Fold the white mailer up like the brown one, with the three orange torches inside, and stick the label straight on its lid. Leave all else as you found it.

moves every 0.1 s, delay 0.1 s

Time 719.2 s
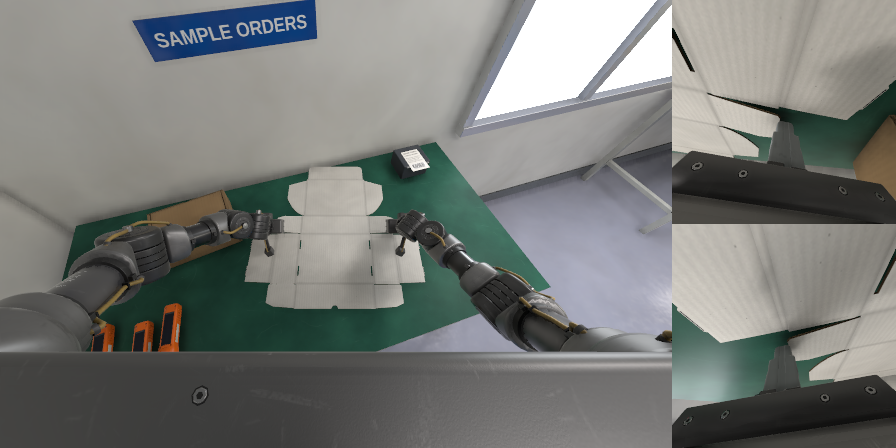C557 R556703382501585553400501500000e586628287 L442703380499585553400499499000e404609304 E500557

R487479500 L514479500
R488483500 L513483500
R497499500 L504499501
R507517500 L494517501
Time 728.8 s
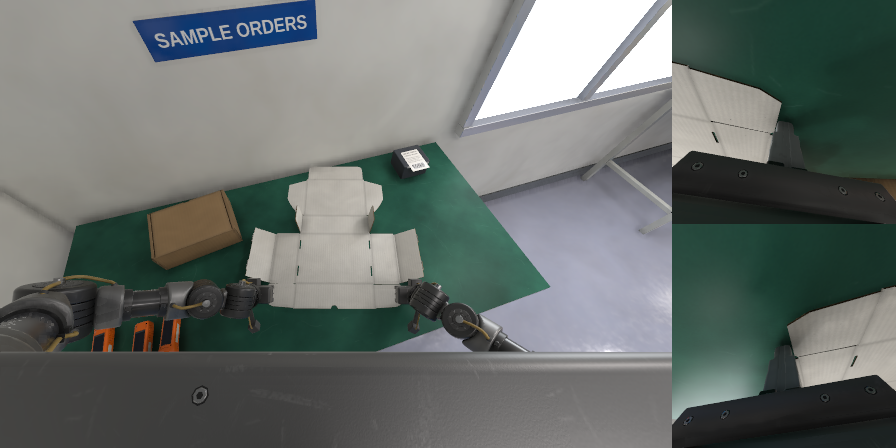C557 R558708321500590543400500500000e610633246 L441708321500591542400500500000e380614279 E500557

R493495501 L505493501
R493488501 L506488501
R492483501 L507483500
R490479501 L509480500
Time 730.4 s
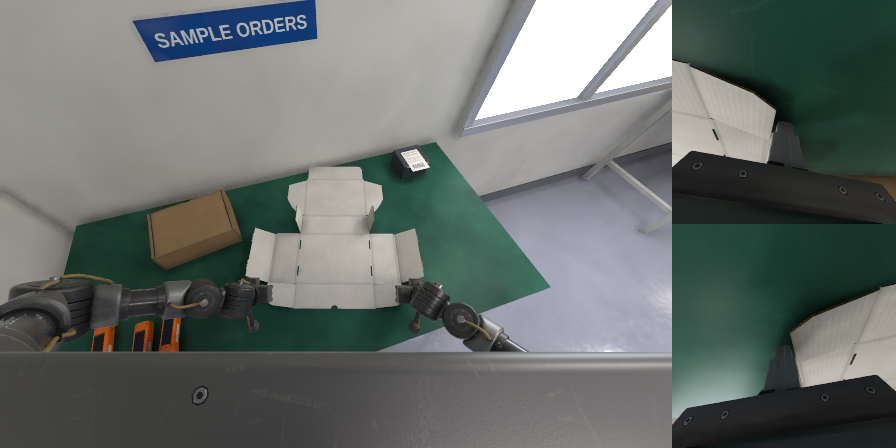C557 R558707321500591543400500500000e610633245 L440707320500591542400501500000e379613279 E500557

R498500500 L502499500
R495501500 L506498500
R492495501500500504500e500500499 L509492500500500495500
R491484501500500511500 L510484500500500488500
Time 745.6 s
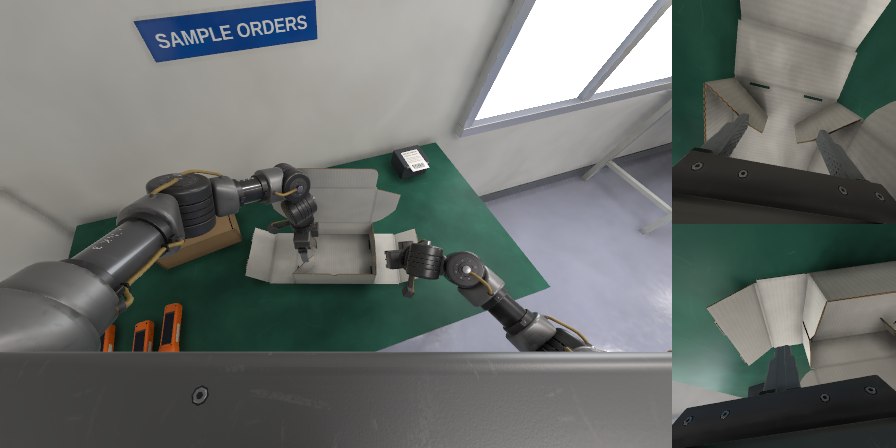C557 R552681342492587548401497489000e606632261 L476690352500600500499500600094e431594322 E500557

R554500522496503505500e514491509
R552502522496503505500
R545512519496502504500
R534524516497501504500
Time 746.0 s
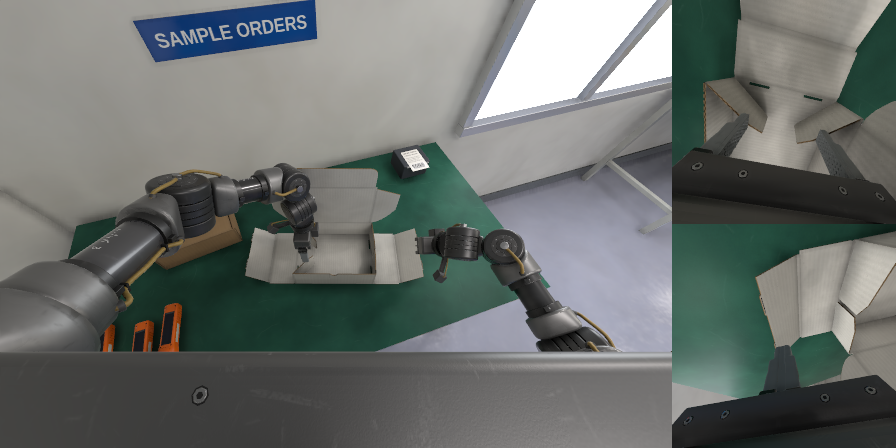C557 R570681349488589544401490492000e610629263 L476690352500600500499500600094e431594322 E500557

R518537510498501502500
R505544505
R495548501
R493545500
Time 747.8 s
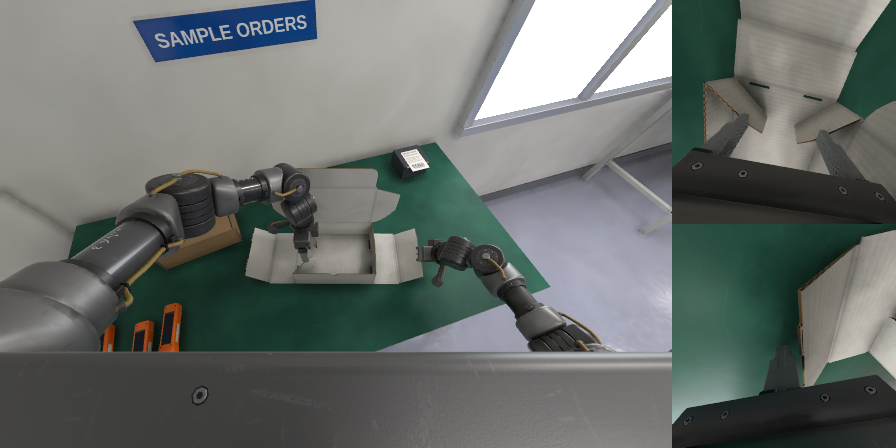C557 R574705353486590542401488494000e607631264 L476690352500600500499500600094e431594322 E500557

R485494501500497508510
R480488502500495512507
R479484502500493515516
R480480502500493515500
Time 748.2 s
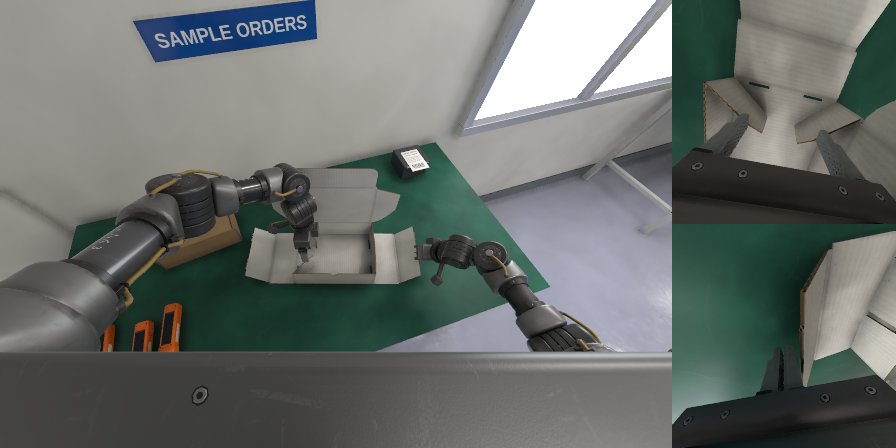C557 R569702353474587541403477489009e607631265 L476690352500600500499500600094e431594322 E500557

R481479502500494513540
R482479503500496508535
R483478504500498504540
R477477504500499502538
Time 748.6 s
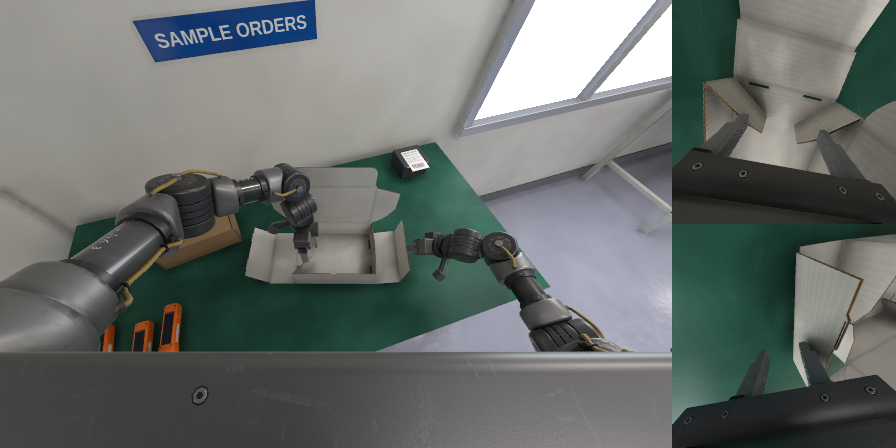C557 R561693354458582539409463482056e607629267 L476690352500600500499500600095e431594322 E500557

R470477504
R461481503500500499500
R457486502500501498500
R454494502500501498500
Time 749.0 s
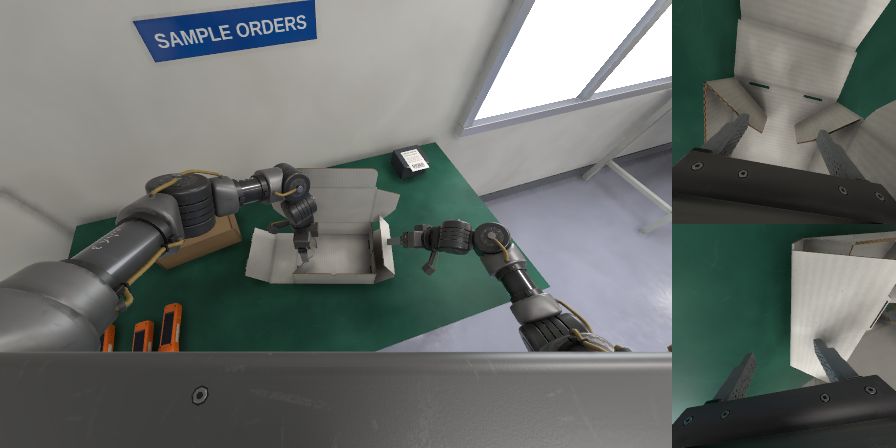C557 R550686355459582538409463482080e604630270 L476690352500600500499500600094e431594322 E500557

R455500502500501498494
R458506501500501498500
R465509500500501498500
R478508500499501498500
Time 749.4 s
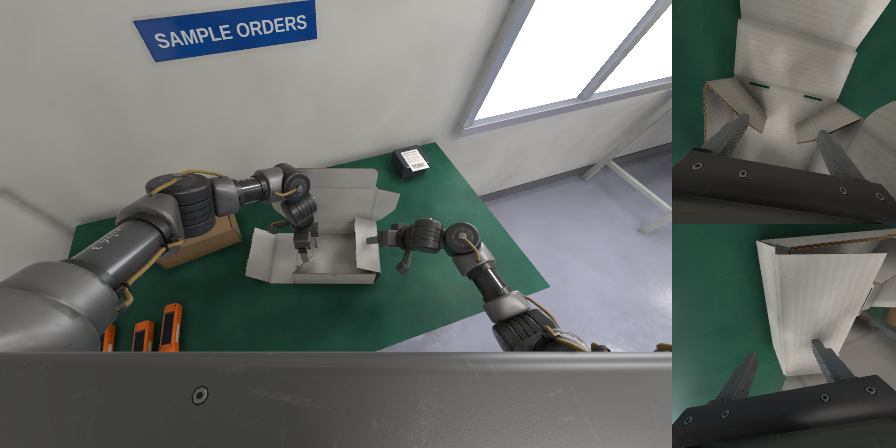C557 R534686355461583539408465483074e594634272 L476690352500600500499500600094e431594322 E500557

hold
hold
R500502500500500500500
hold
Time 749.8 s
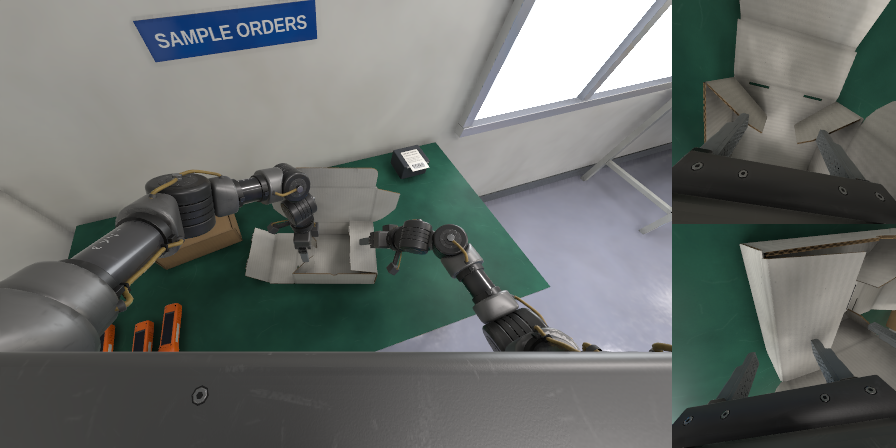C557 R530687354462584539407466484074e590635272 L476690352500600500499500600094e431594322 E500557

hold
hold
R492506499500502496491
R485510498500504491480
R486512497500506487500
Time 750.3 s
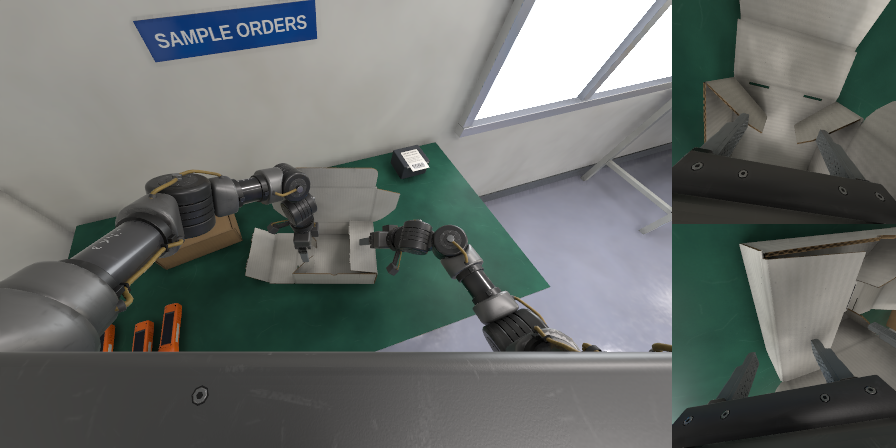C557 R529687354464584540407467484073e589635272 L476690352500600500499500600094e431594322 E500557

R495511498500507484489
R501513498500508482500
R501516497499508482493
R502521498499506486500
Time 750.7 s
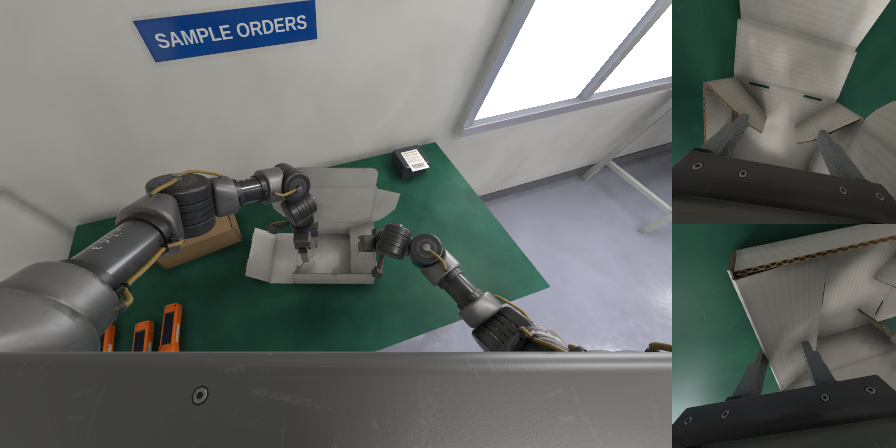C557 R527692353488590543401490495044e585635275 L476690352500600500499500600094e431594322 E500557

R501524498499504492490
R503527499
R502527499499500500490e499498505
R506519500499500500490
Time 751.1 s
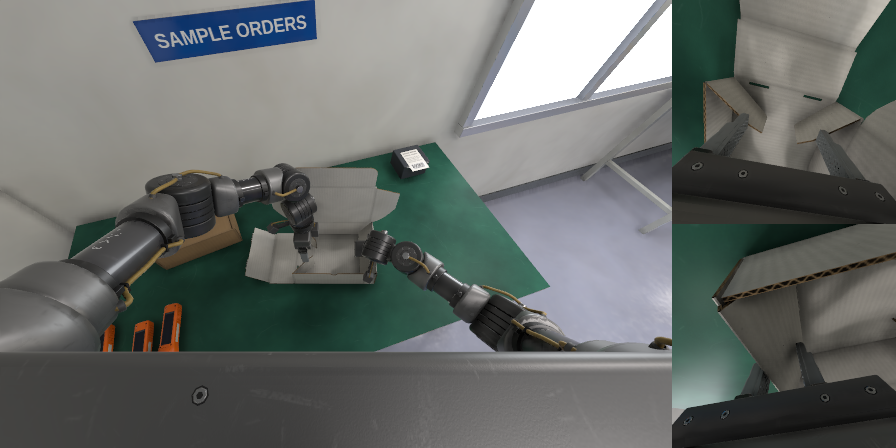C557 R528698353500590543400501500034e584633279 L476690352500600500499500600094e431594322 E500557

R507511500499500500490
R507506500499500500490
R505504500499500500488
R503503500500500500500
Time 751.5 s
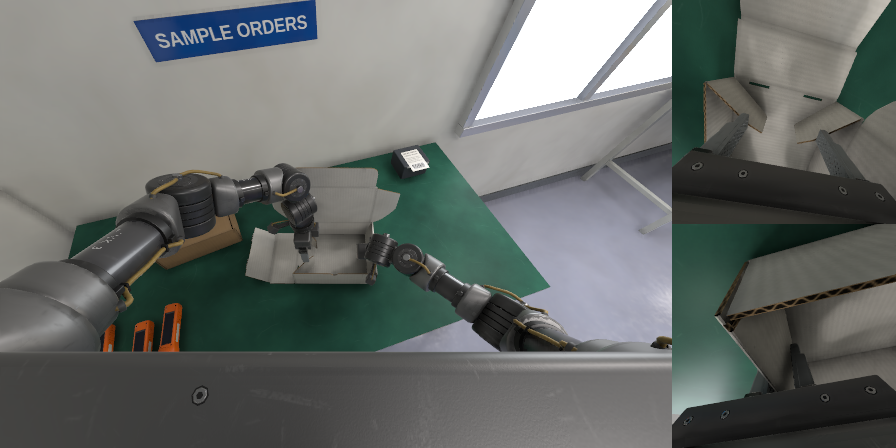C557 R530702353500590543400500500019e586633279 L476690352500600500499500600094e431594322 E500557

hold
hold
hold
hold
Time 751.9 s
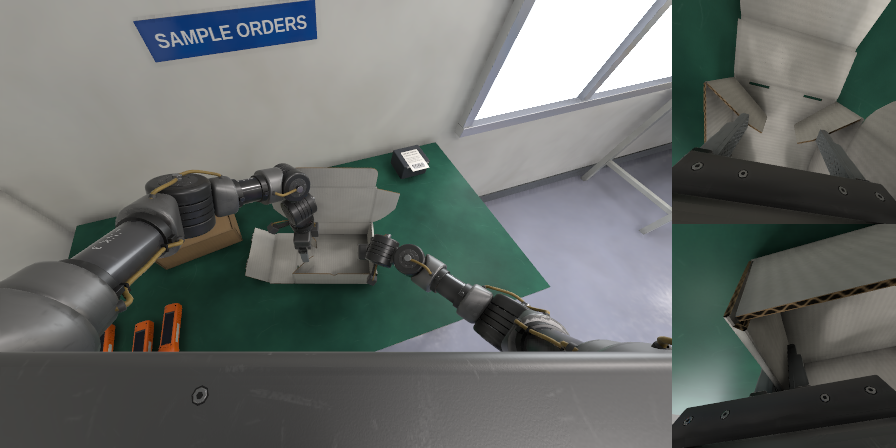C557 R531702353500590543400500500011e586633279 L476690352500600500499500600094e431594322 E500557

R500504500499500500503
R500505500499500500510
R500507500
R501504501500500500495
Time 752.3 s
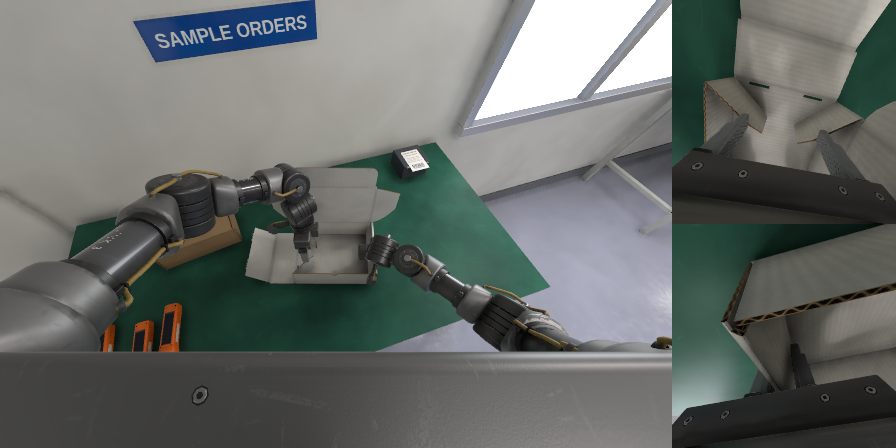C557 R531703352500591542400500500021e586633279 L476690352500600500499500600094e431594322 E500557

R501500501
R501497501
R501496501
hold
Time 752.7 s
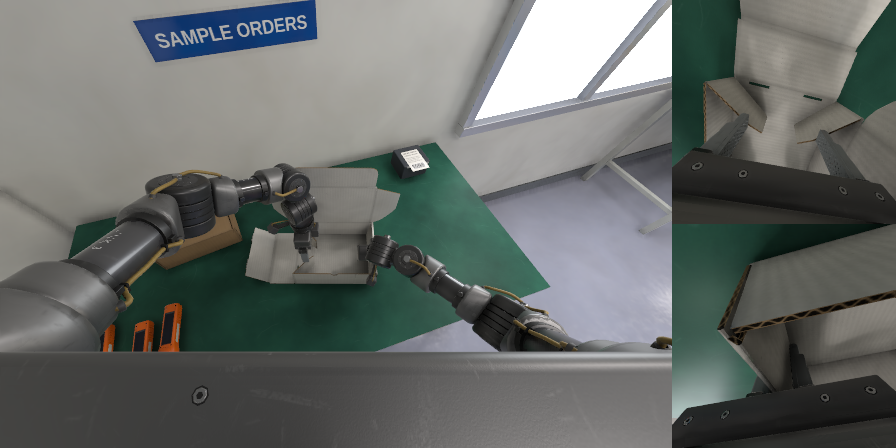C557 R531703352499591542400500499017e586633278 L476690352500600500499500600094e431594322 E500557

hold
R502500501500500499492
hold
hold
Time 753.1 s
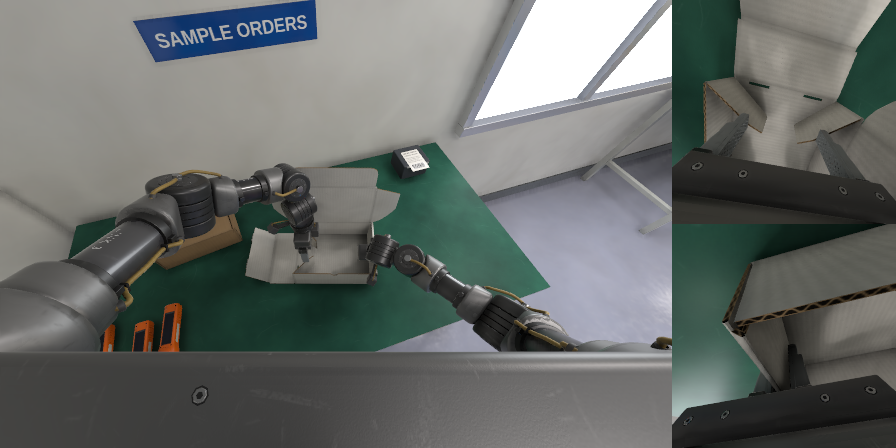C557 R531703352500591542400500499012e586633278 L476690352500600500499500600094e431594322 E500557

hold
hold
R500501501500500500505
R500503501500500500510
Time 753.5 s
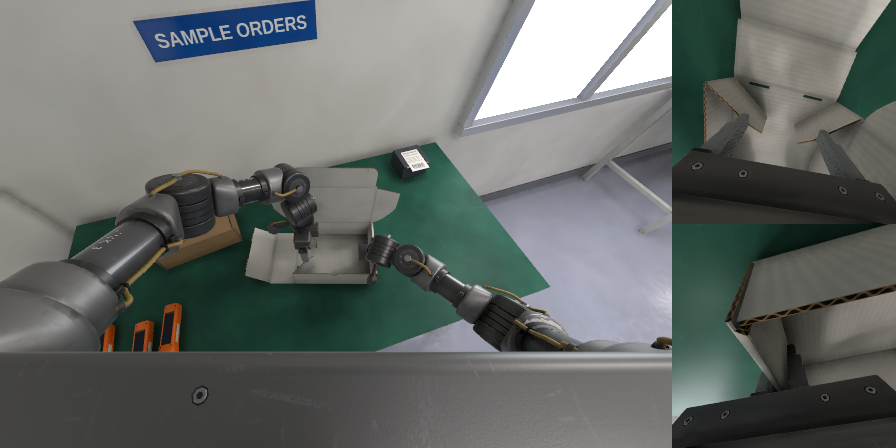C557 R531703352500591542400500499011e586633278 L476690352500600500499500600094e431594322 E500557

R500505501
R500505501500500500506
R500501501
R501497501
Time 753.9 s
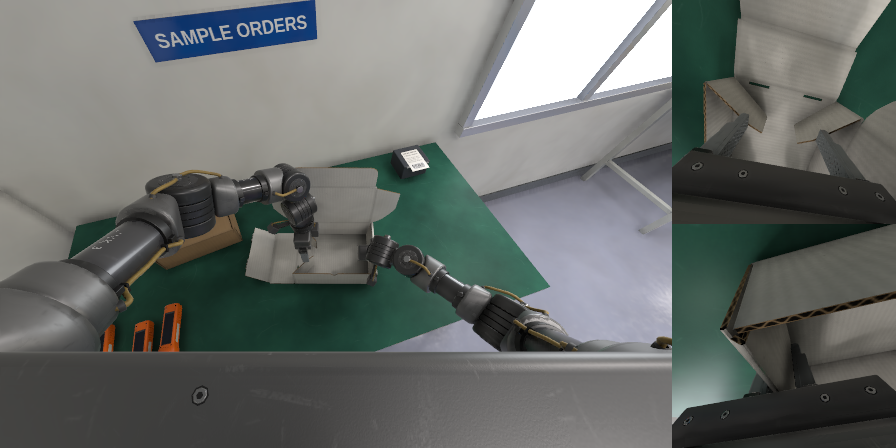C557 R531704352500591542400500499021e586633278 L476690352500600500499500600094e431594322 E500557

R501496501
hold
hold
R501500501500500499492
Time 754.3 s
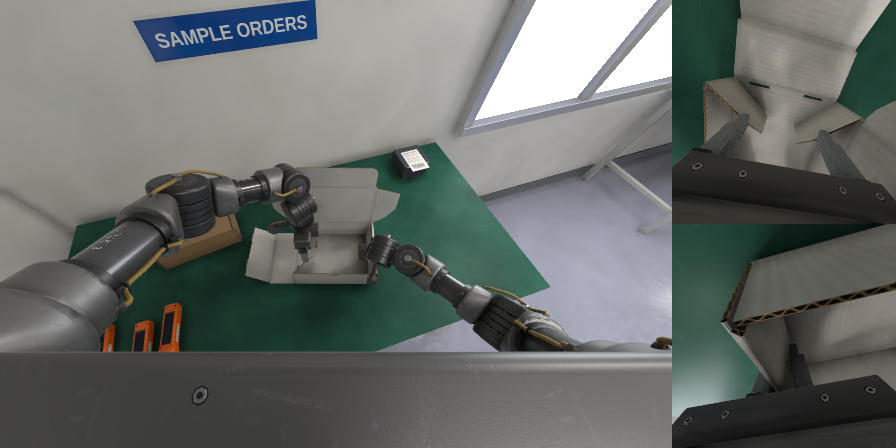C557 R531702352499591542400500499017e586633278 L476690352500600500499500600094e431594322 E500557

hold
R500500501
hold
hold
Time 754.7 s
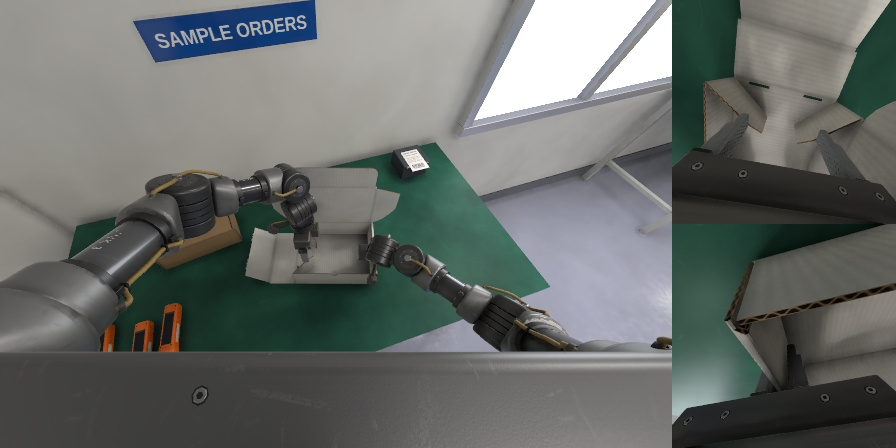C557 R531702352500591542400500499011e586633278 L476690352500600500499500600094e431594322 E500557

hold
R500505501
R500509501
R500514501
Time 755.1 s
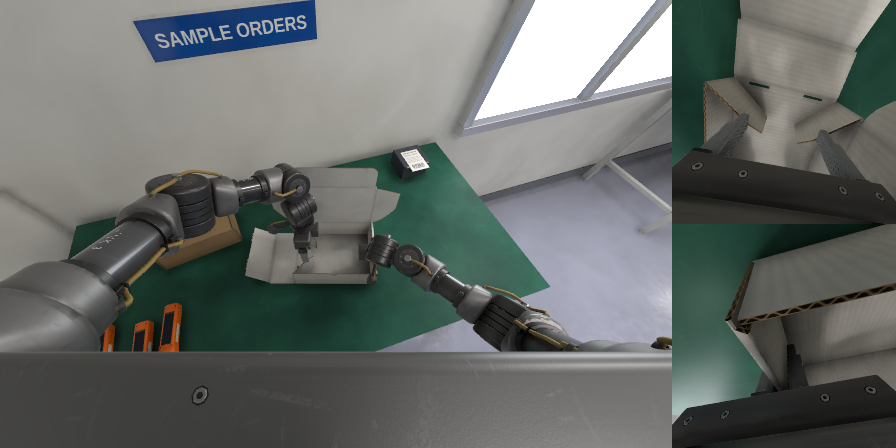C557 R531703353500590543400500499010e586633278 L476690352500600500499500600094e431594322 E500557

R500517500
R500518500499500500500
R500521500
hold
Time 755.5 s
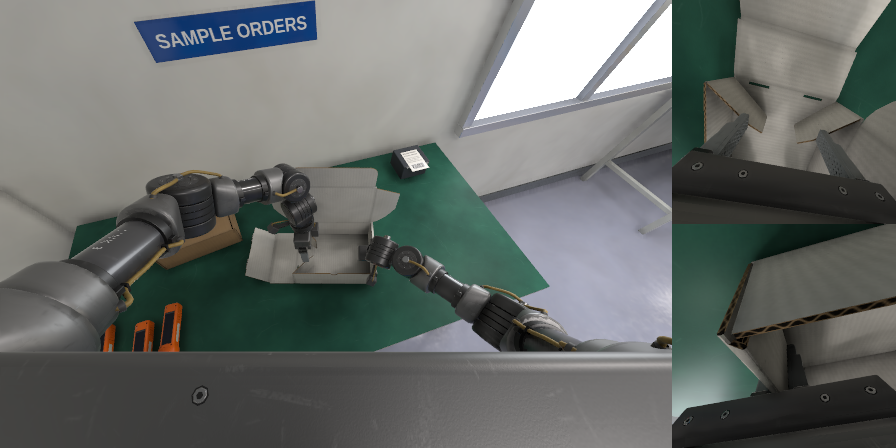C556 R531704353500590543400500500010e585633280 L476690353500600500499500600094e431594323 E500557

R500519500
hold
R500518501501499500504
hold
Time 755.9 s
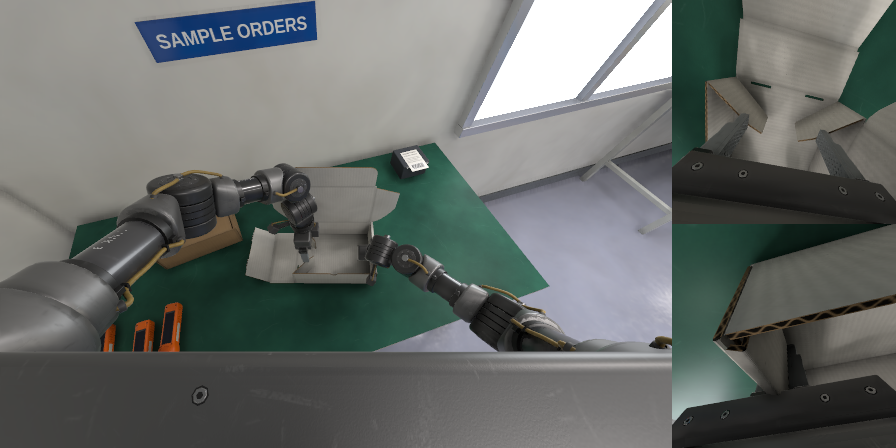C556 R531705354500591542400500500011e584633280 L476690352500600500499500600094e431594323 E500557

hold
R500517501
hold
hold
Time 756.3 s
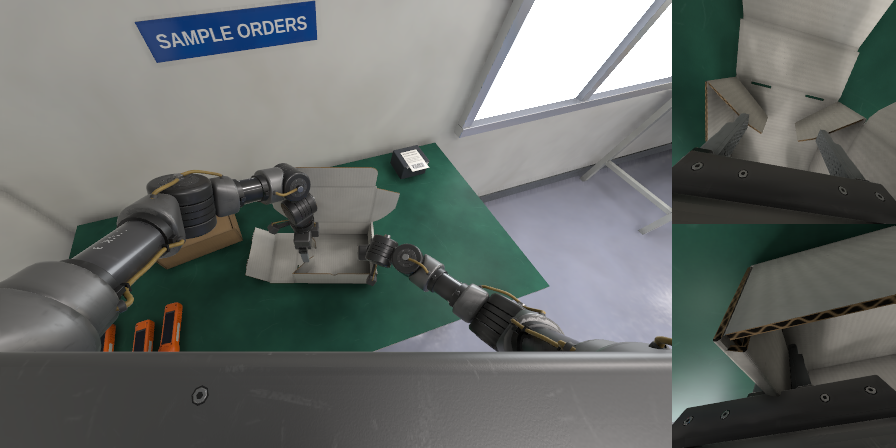C556 R531705353499591541400499499015e584633280 L476690352500600499499501600094e431594323 E500557

hold
hold
R501515502502500499494
R501509502
R501503502
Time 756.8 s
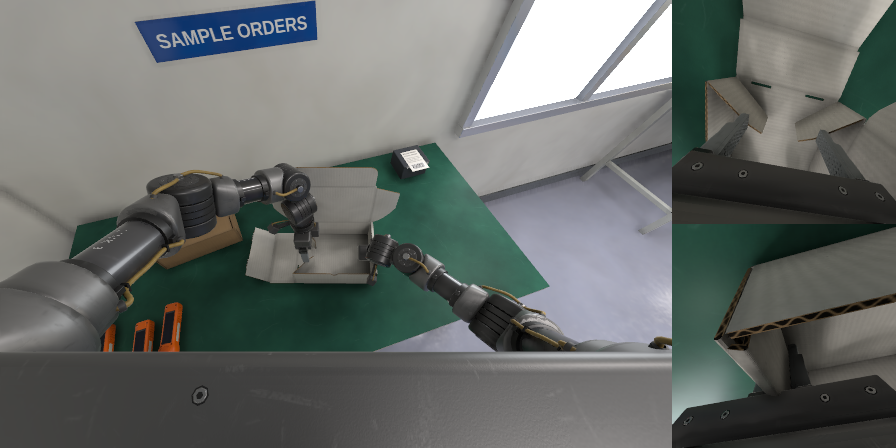C556 R531705353499592540400500500011e584634280 L476690352500600499499501600094e431594323 E500557

R499501502
hold
hold
hold
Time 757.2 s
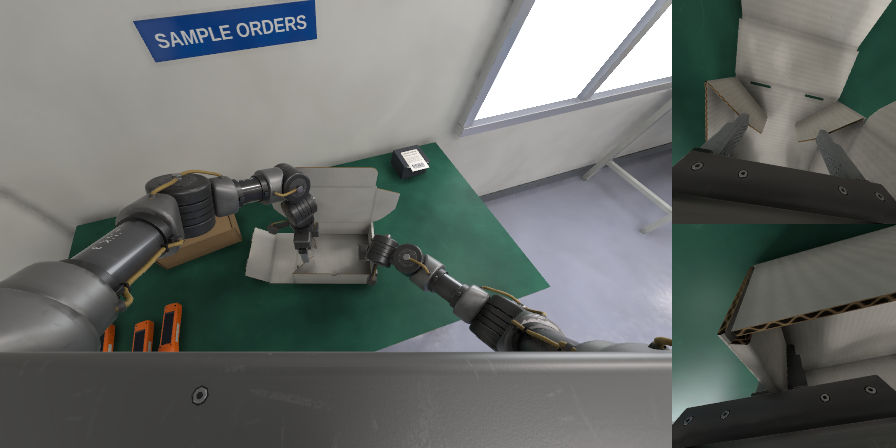C557 R531705353500591540400500500010e584634279 L476690352500600500499500600094e431594323 E500557

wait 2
L499498501
L499489501
L498483502501498499500e489489505
L494482501502495499486
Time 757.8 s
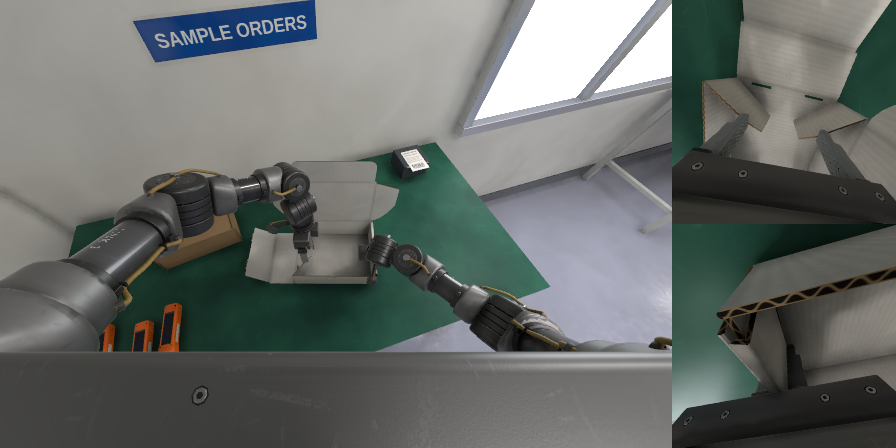C557 R531705352500591541400500500009e584634278 L476688351500600499499501600094e430593323 E500557

L486487500503489498500
L479492499504484498477
L473496499505481498500
L472497498505480498487
